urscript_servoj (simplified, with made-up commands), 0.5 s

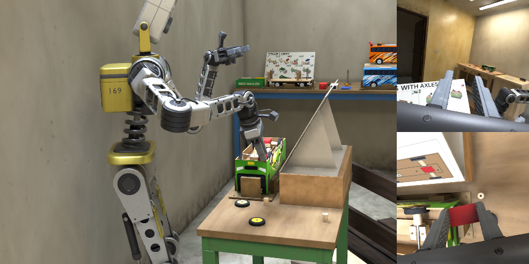R joints 49 67 -57 118 66 -73 -119, 437 -263 177, 33 15 -93, -19 -96 -22, 41. L joints 27 8 8 136 -108 69 -19, 410 96 505, 53 -82 22, -83 -55 -7, 31. Torso joints 470. Base. Camera 201 -2053 665, 1 98 -22, 100 -2 -4
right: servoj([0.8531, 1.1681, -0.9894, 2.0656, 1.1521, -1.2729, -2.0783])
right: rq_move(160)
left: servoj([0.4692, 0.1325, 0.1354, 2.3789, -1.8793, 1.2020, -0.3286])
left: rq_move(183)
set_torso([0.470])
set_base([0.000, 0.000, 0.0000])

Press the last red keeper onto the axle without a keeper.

right: servoj([0.9653, 0.6719, -1.2344, 2.2117, 0.5691, -1.8287, -1.5354])
right: rq_move(183)
left: servoj([0.4699, 0.1325, 0.1344, 2.3799, -1.8809, 1.2024, -0.3272])
set_base([0.000, 0.000, -0.0003])
